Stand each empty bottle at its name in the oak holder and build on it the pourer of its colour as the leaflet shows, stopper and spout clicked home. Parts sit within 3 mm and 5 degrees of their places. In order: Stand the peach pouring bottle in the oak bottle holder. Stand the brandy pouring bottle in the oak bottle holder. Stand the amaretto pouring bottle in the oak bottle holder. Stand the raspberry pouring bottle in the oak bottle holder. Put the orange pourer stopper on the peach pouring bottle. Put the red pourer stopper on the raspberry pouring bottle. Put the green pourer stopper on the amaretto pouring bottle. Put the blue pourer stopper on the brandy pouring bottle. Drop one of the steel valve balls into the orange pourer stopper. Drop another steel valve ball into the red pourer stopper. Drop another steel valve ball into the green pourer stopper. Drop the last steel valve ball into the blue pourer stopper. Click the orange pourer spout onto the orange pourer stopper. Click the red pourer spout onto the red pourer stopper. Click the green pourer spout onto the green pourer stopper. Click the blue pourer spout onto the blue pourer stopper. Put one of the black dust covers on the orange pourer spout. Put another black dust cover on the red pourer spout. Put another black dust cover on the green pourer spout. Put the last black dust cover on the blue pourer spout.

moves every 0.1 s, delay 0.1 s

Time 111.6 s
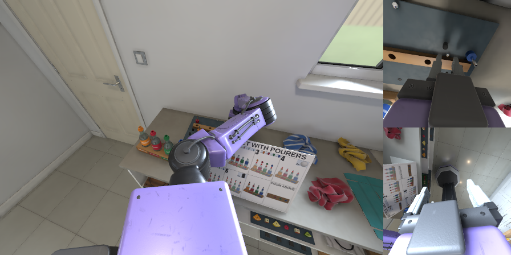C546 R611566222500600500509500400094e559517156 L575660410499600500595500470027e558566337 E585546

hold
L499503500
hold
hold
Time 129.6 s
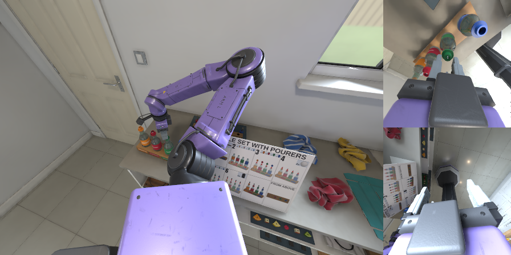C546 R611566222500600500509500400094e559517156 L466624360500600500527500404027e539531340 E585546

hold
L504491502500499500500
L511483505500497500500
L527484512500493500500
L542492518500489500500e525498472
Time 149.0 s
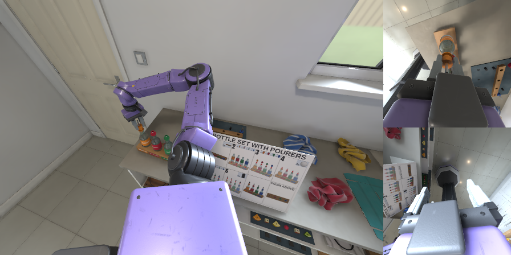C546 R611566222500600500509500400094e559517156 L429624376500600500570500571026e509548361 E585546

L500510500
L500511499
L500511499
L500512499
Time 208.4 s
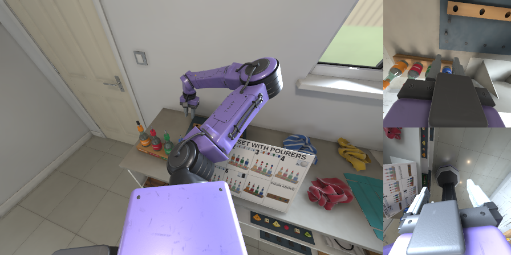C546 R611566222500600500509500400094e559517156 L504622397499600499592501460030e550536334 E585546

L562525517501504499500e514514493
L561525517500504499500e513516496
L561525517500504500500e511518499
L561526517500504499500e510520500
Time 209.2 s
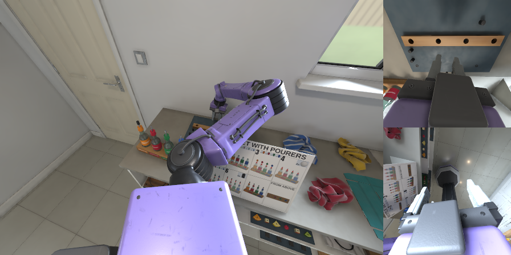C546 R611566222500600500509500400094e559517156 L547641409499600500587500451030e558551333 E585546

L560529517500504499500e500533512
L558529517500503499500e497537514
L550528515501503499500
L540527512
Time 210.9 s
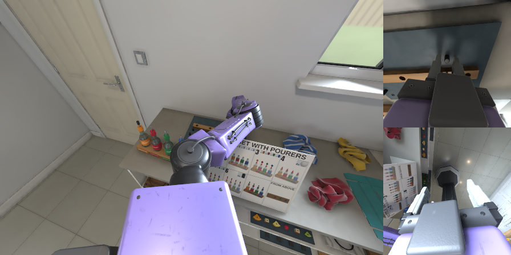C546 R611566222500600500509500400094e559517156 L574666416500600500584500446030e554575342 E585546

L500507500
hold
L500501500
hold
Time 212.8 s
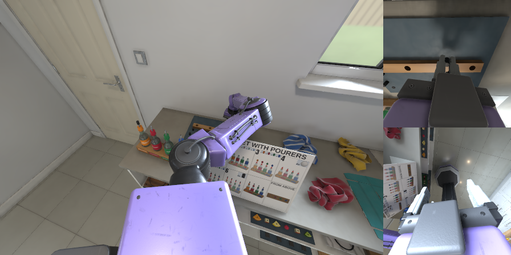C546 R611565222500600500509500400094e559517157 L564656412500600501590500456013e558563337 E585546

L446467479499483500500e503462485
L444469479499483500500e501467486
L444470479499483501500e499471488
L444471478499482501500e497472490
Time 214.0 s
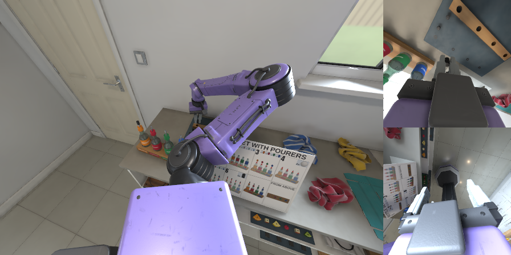C546 R611566222500600500509500400094e559517156 L503624389500600501598499521013e553536329 E585546

L442474478499482501500e485490510
L442475478499482500500e483492513
L442475478500483500500e482493514
L442475478500482500500e480494516
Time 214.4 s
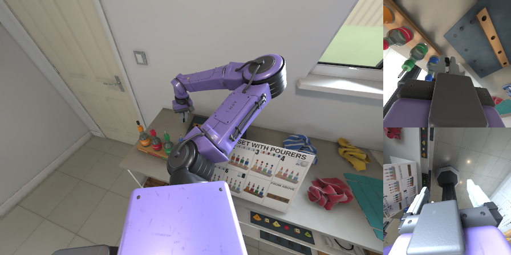C546 R611566222500600500509500400094e559517156 L485616382501600501592499539013e547532333 E585546

L442475478500482501500e478495518
L442476477499482501500e475496520
L442478477499482501500e471497521
L443480478499482501500e468499522
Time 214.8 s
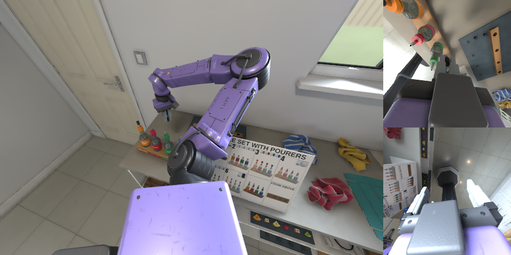C546 R611566222500600500509500400094e559517156 L462607373500600500580499560013e538530340 E585546

L448486480500484501500e469501521
L457494484500487501500e473503519
L474504490500492501500e482505513
L488511496e491505508
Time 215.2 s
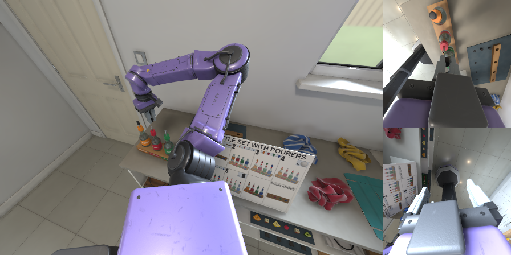C546 R611566222500600500509500400094e560517156 L449605368500600500570500571013e529531347 E585546

L497511499e497504504
L500507500e499502502
Le500501501
L500501500
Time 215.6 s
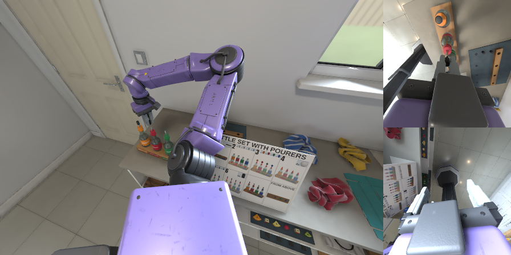C546 R611566222500600500509500400094e559517156 L448608368499600500570500571013e527532348 E585546

hold
hold
hold
L500504500501500498500
L500508500501500497500
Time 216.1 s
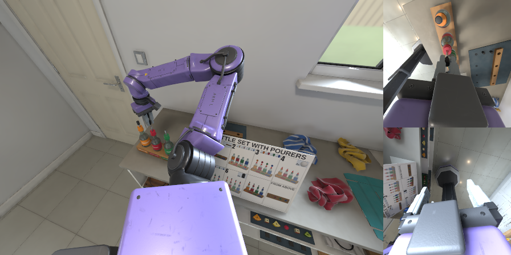C546 R611566222500600500509500400094e559517156 L448609368501600501570499571013e527532348 E585546

L500511500
L499511500
L500512499
L500512499
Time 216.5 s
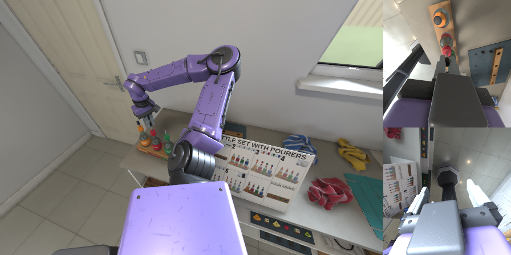C546 R611566222500600500509500400094e559517156 L448612368502600501570498571013e525532349 E585546

L501513499
L501517500
L500516501
L500511502
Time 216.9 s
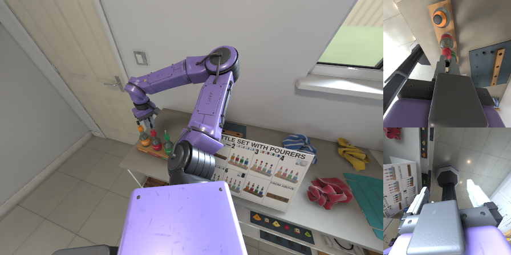C546 R611566222500600500509500400094e559517157 L448614368501600502570498571013e525533350 E585546

hold
hold
hold
hold
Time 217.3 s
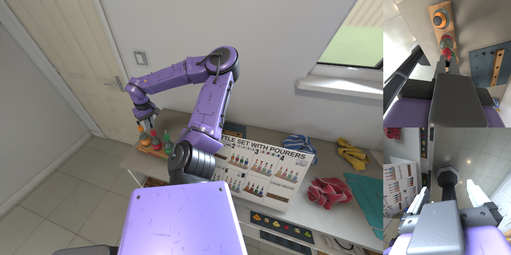C546 R611566222500600500509500400094e559517157 L448614369501600502570498571013e525533351 E585546

hold
L501501500
L501493499
L501487500e503498497
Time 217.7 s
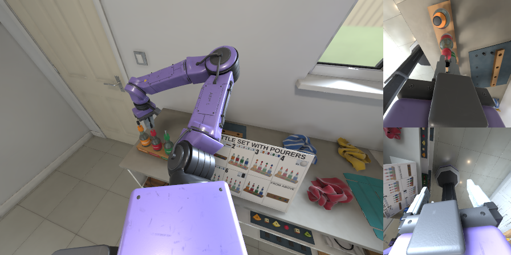C546 R611566222500600500509500400094e559517156 L448614368502600501570498571013e525532349 E585546

L500483500e503498497
L501486498
L501492498
L500496499
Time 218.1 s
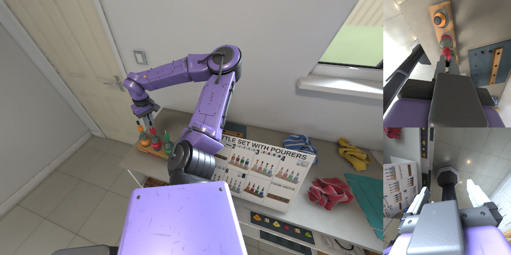C546 R611566222500600500509500400094e559517157 L448610368502600501570498571013e526532348 E585546

L500498500
L500499500499500499500
hold
hold
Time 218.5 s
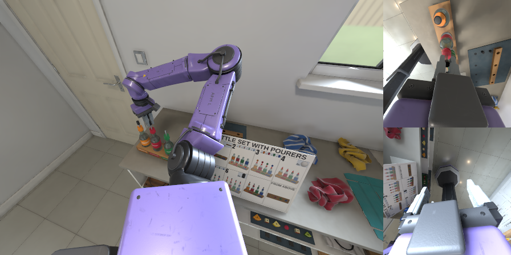C546 R611566222500600500509500400094e559517156 L449609368502600501570498571013e526531348 E585546

L500499499
hold
hold
L500503500
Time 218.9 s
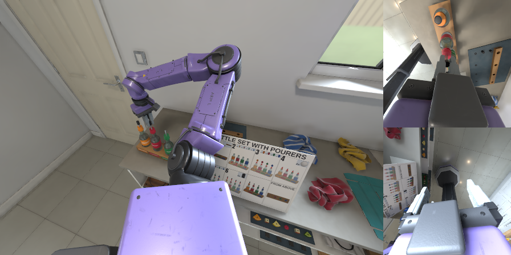C546 R611566222500600500509500400094e559517156 L448609368502600501570498571013e526531348 E585546

L499506501
L499509501
L499510501
L499509501
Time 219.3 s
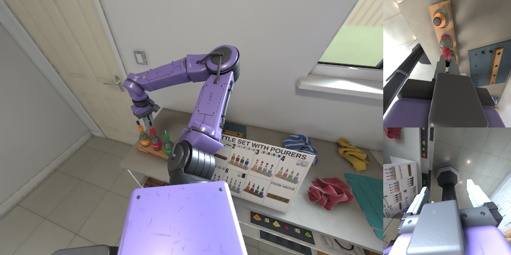C546 R611566222500600500509500400094e559517156 L448612368502600501570498571013e525532349 E585546

L499507500
L499504500
L500502500501500500500
L500501500502500502500
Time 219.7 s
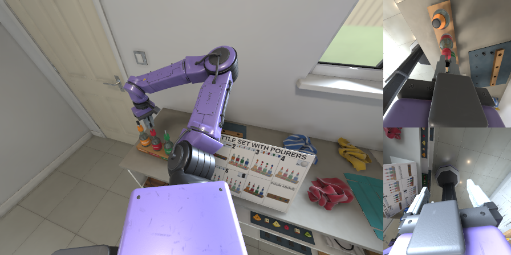C546 R611566222500600500509500400094e559517156 L448614369502600501570498571013e524533350 E585546

L500501500504500504500
L499501500506500508500
L499501500508500510500
L500500500510500512500
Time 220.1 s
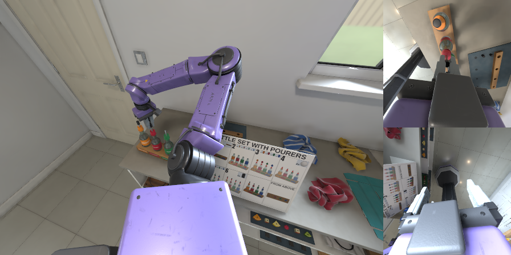C546 R611566222500600500509500400094e559517156 L448614369493599509570499571013e528532348 E585546

L500499500510500512500
L500499500509500511500e522504490
L500499500508500509500
L500500500506500506500
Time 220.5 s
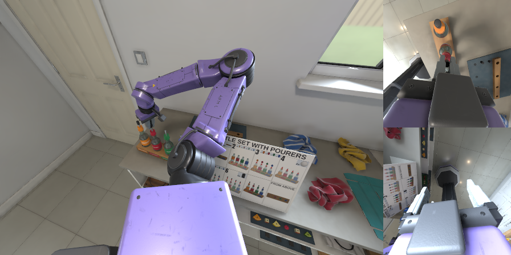C546 R611566222500600500509500400094e559517156 L448614369481596520570500571013e536533344 E585546

L500500500504500504500
hold
hold
L499500500
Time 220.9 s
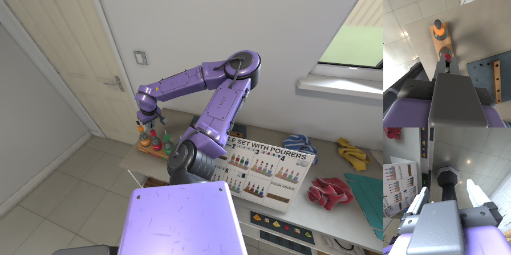C546 R611566222500600500509500400094e559517156 L448614369478595522570500571013e538534343 E585546

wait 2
L500501500501500501500
L500502500502500503500
L500504500
L500505500
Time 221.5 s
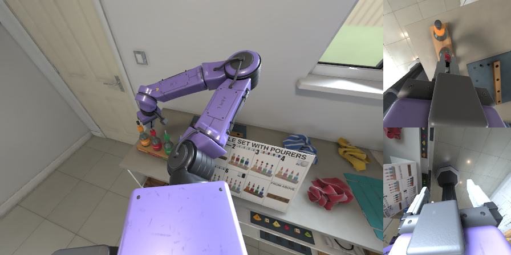C546 R611566222500600500509500400094e559517156 L448614369476594523570500571013e538534343 E585546

L500506500
L500506500
L500505500
hold
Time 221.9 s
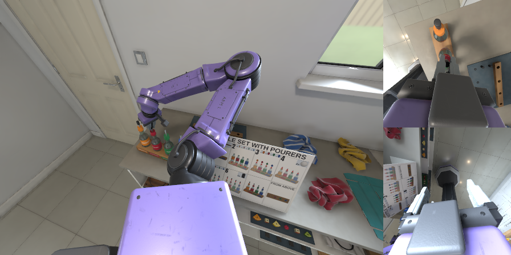C546 R611566222500600500509500400094e559517156 L448616369476594524571500571013e538534343 E585546

hold
hold
hold
L499502500500500500517
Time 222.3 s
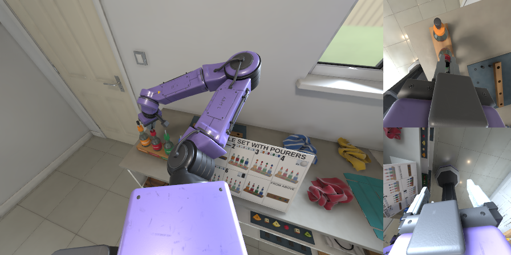C546 R611566222500600500509500400094e559517157 L448617369476594524570500571013e538534343 E585546

hold
hold
hold
hold
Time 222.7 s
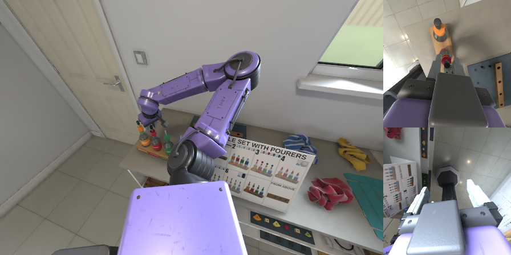C546 R611566222500600500509500400094e559517156 L447617369475594524570500571030e538534343 E585546

hold
L500490500
L501478501
L504463503500499499500e511495488
L510458506499499498500e514496485
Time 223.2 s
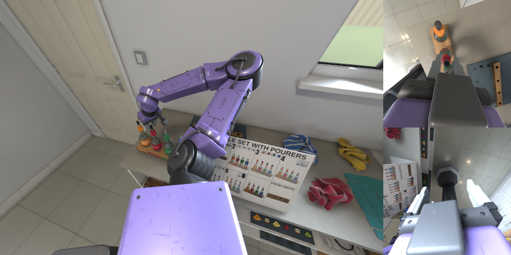C546 R611566222500600500509500400094e559517156 L448611369476594524570500571030e540533341 E585546

L523469514497497496500e517499484
L536488523495496495500e517501485
L544510529494495494500e515504489
L546525531494495493500e511506494
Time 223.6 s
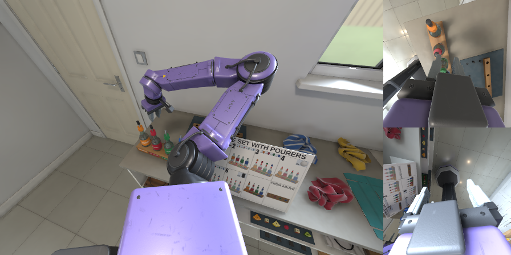C546 R611566222500600500509500400094e559517157 L460606377480597517567500575030e546533336 E585546

L544534530494494493500
L542537528495495493500
L541539526495495493500
L540540525496496493500e499510509
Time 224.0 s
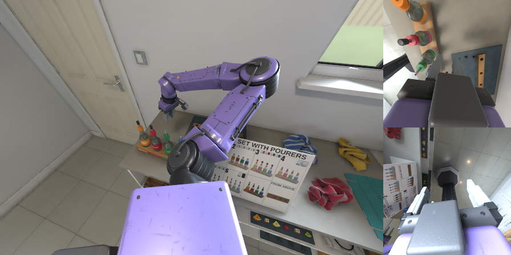C546 R611566222500600500509500400094e559517156 L475618387487599509561500579030e547536336 E585546

L539542525496496494500
L538543525496496494500
L537545524496496494500
L535546523497496494500
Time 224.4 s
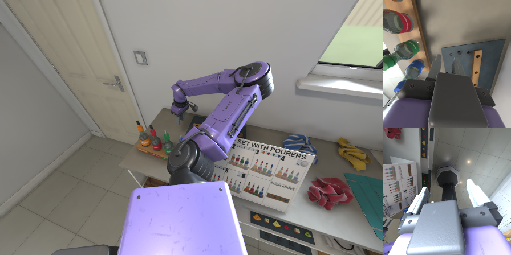C546 R611566222500600500509500400094e559517156 L487632395493600504558501582030e546540341 E585546

L532549521497496494500e492521519
L528550519498496495500e491525520
L521548514498497496500e491524518
L514542509e491521515
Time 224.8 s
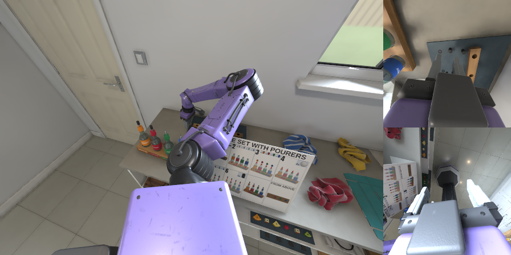C546 R611566222500600500509500400094e559517156 L497649401498600500554501584030e543548347 E585546

L507532504e493516511
L502523501501500499500e495511507
L500514500
hold
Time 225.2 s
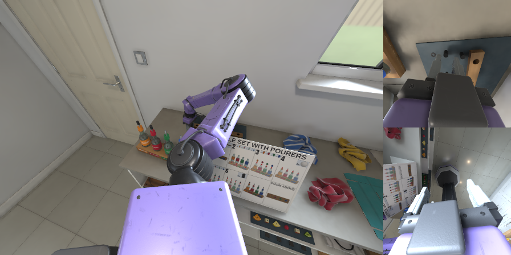C546 R611566222500600500509500400094e559517156 L499659402500600500554500584030e541553350 E585546

L500502500
hold
hold
L499509499
L498517498
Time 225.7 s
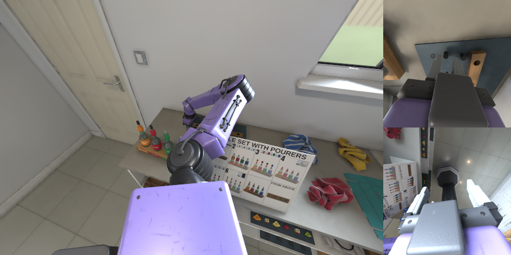C546 R611566222500600500509500400094e559517156 L499660402500600500554500584030e541553351 E585546

L498522498
L499519499
L500513499
L500507500
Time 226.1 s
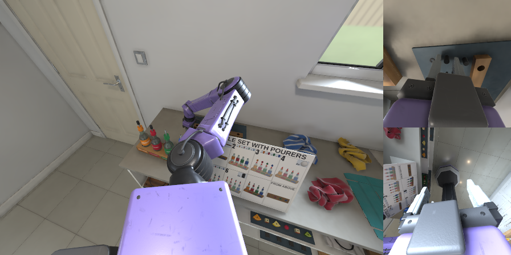C546 R611565222500600500509500400094e559517156 L498666402500600500554500584030e539556353 E585546

hold
L500501500
hold
hold
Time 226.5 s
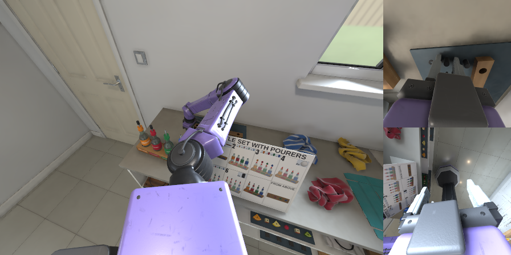C546 R611566222500600500509500400094e559517156 L498667402500600500554500584030e539557353 E585546

L500500500500500500470
hold
hold
hold
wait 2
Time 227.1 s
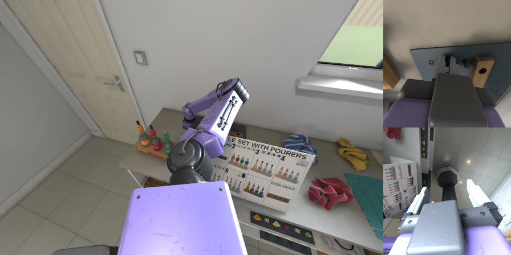C546 R611566222500600500509500400094e559517156 L498667402500600500554500584013e539557353 E585546

L499488499
L498475497
L494460491500498500500e511478487
L490450485500497500500e513474483
L484445477499495500500e512470480
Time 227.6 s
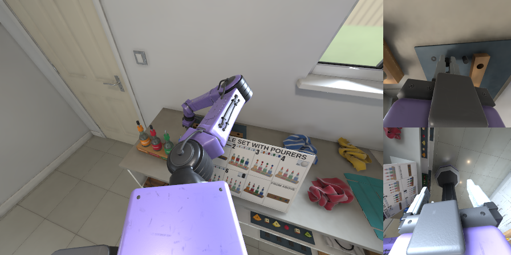C546 R611566222500600500509500400094e559517156 L497656400500600501552499585013e542551349 E585546

L480443472499494500500e509469479
L476444467499493500500e507470478
L475446465499492500500e506472478
L473448462499492500500e505475479
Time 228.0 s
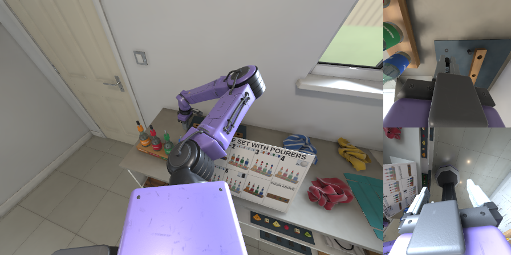C546 R611566222500600500509500400094e559517156 L489636389500600501546499589013e545540341 E585546

L472449461499492500500e504477480
L471450460499491500500e503480482
L471451459499491500500e501482484
L471453459499491500500e500485486
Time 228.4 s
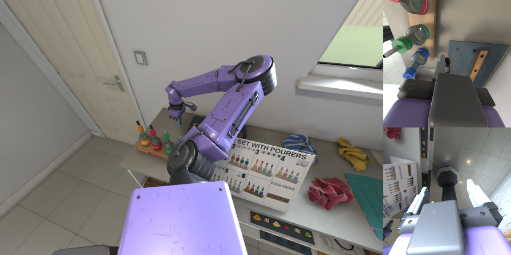C546 R611566222500600500509500400094e559517156 L481621378500600501537499593013e546532335 E585546

L471455459499491500500e499487489
L473465462499492500500
L477477467499493500500
L485494479
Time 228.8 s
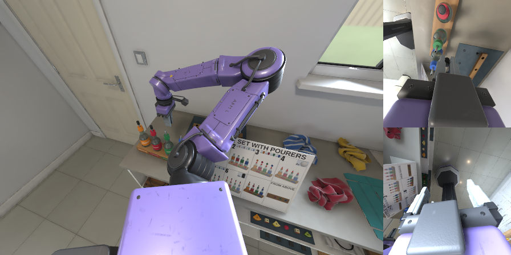C546 R611566222500600500509500400094e559517157 L470606363500600501527499596013e545528332 E585546

L492507490
L497511497
L499508500
L500503500
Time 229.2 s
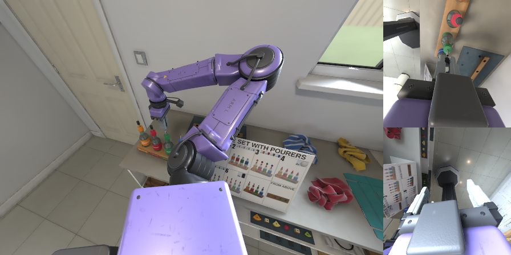C546 R611566222500600500509500400094e559517156 L468608360500600500525500597013e544528333 E585546

hold
hold
hold
hold
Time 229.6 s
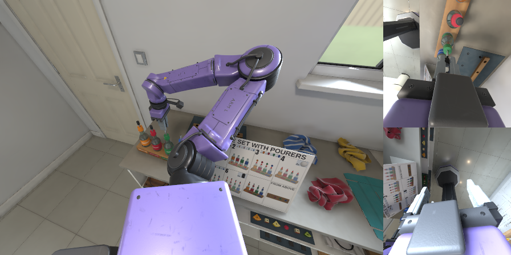C546 R611566222500600500509500400094e559517156 L468608360500600500525500597013e544528333 E585546

L500504500
L500507500
L500509500
L500509500
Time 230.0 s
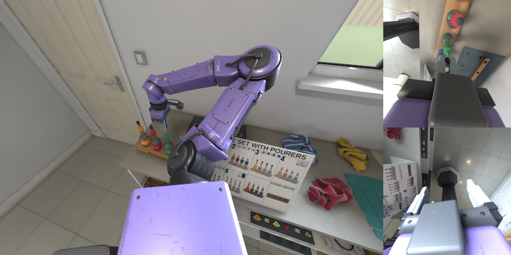C546 R611566222500600500509500400094e559517156 L468610360500600500525500597013e543529334 E585546

L500508500
L500507500e501505503
hold
L500502500
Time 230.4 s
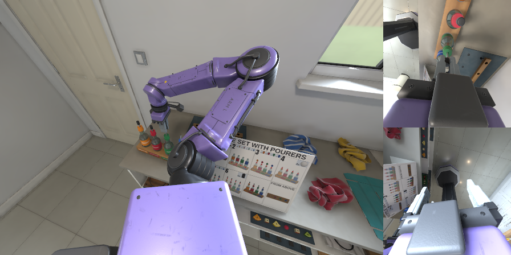C546 R611566222500600500509500400094e559517156 L468612360500600500525500597013e543530335 E585546

hold
hold
L500504500
L500507500
L500509500
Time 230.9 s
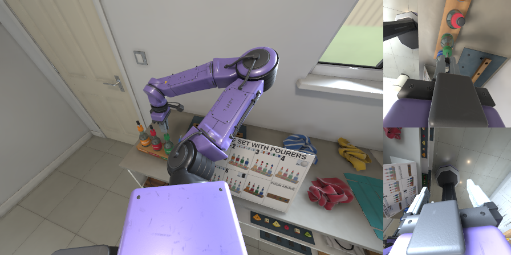C546 R611566222500600500509500400094e559517156 L468613360500600500525500597013e543530335 E585546

L500508500
L500506500
L500504499
L500502499
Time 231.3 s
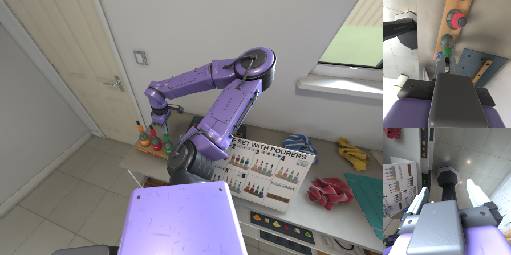C546 R611566222500600500509500400094e559517156 L468616360500600500525500597013e543530336 E585546

hold
hold
L500500500500500500517
hold
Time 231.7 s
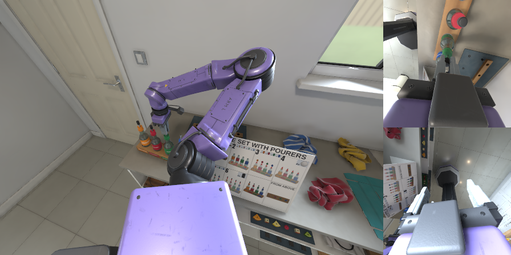C546 R611566222500600500509500400094e559517156 L468616360500600500525500597014e543530336 E585546

hold
hold
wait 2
L500489500
L500477501500499500500
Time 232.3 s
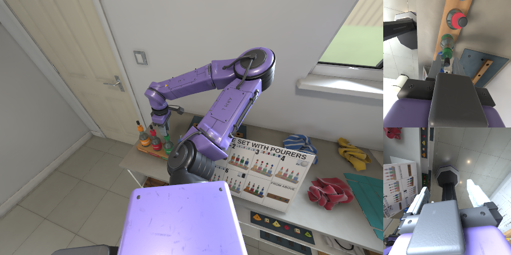C546 R611566222500600500509500400094e559517156 L468615360500600500525500597030e543530336 E585546

L505469508500494501500
L510469515500489502500e512498486
L516482524500484503500e514504490
L519497529500480503500e512508495
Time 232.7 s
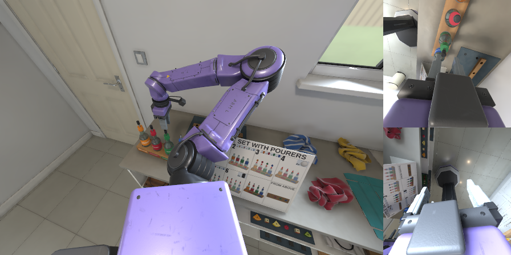C546 R611566222500600500509500400094e559517157 L471606365498600500515500599030e546529332 E585546

L521512532500478503500
L521520533500478504500
L521524533500478504500
L522527532500478504500
